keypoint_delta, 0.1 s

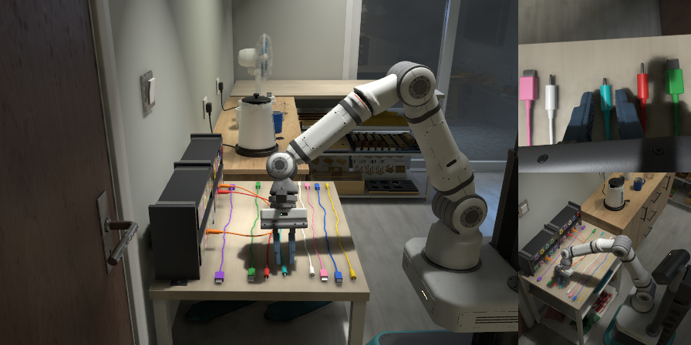R 56 591 955, 1 87 -50, -100 1 -1, 22. Base. Camera 624, 0 36 93, 100 1 0

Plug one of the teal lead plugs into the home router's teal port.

R501509496497501499497501501
